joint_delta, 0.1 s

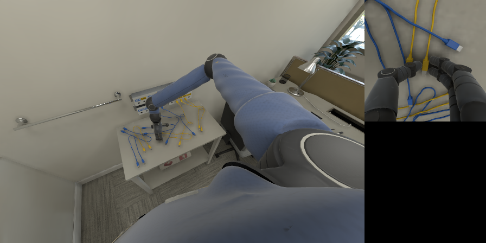R joints 81 27 -118 94 -58 -10 -1, 706 -123 21, 0 0 -100, -92 39 0, 16, tips 0 -19 175, 15 19 177, -15 19 177. Torso joints 881. Base. Head -27 51. Camera 125 -40 911, 56 -28 -78, -45 -89 0

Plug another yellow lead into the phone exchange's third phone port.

R498500499497503499498505t500498502i500500501m500500501 B500500500
